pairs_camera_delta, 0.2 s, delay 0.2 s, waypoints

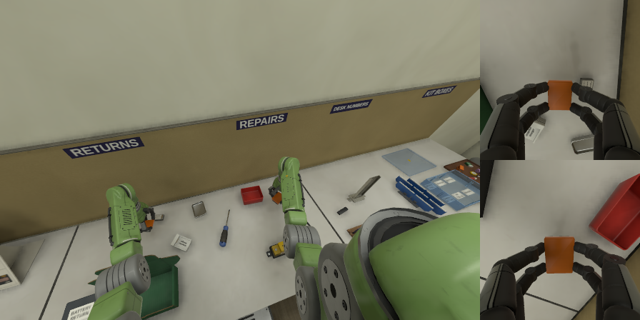R 214 203 883, 0 70 71, -72 -50 49, 39, tips 19 -28 146, 18 27 145, -18 26 145, -18 -29 146. L -455 313 790, 0 71 71, -11 -70 70, 31, tips 18 23 145, 18 -24 145, -18 -24 145, -18 23 145. Base. Camera 870, 0 -71 -71

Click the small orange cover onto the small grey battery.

R: position x=+0 y=+0 z=+0 grip=-15 thumb thumb_x=+0 thumb_y=+21 thumb_z=-7 index index_x=+0 index_y=-30 index_z=-11 middle middle_x=+0 middle_y=-30 middle_z=-12 ring ring_x=+0 ring_y=+31 ring_z=-11 | L: position x=+0 y=+1 z=+1 grip=-15 thumb thumb_x=+0 thumb_y=-24 thumb_z=-10 index index_x=+0 index_y=+34 index_z=-15 middle middle_x=+0 middle_y=+33 middle_z=-14 ring ring_x=+0 ring_y=-34 ring_z=-15 | base forward=+7 left=+14 turn_left=+0.1
